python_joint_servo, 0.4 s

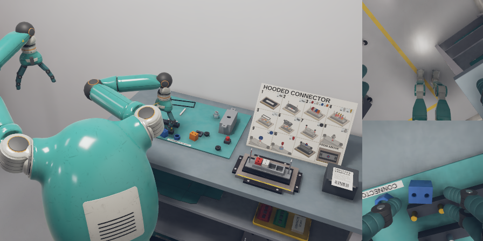R joints 118 -3 100 137 83 94 45, 290 -401 71, 0 0 -100, 91 42 0, 50, tips 0 -34 145, 12 33 147, -12 33 147. L joints 129 45 -74 64 -72 108 -39, 552 98 273, 0 0 -100, 0 -100 0, 126, tips 0 75 145, 12 -74 147, -12 -74 147. Torso joints 435. Base. Camera -999 208 1031, 73 -40 -55, -46 -89 4
right.servo_j([2.055, -0.044, 1.748, 2.395, 1.453, 1.647, 0.779])
right.gripper.move(0.050)
right.move_thumb(0.000, -0.034, 0.145)
right.move_index(0.012, 0.033, 0.147)
right.move_middle(-0.012, 0.033, 0.147)
left.servo_j([2.243, 0.787, -1.286, 1.114, -1.261, 1.891, -0.688])
left.gripper.move(0.126)
left.move_thumb(0.000, 0.075, 0.145)
left.move_index(0.012, -0.074, 0.147)
left.move_middle(-0.012, -0.074, 0.147)
torso.move(0.435)
base.move(0.000, 0.000, 0.000)

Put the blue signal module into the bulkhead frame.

right.servo_j([2.003, -0.054, 1.806, 2.406, 1.539, 1.631, 0.854])
left.servo_j([2.239, 0.786, -1.287, 1.114, -1.261, 1.889, -0.689])
torso.move(0.436)
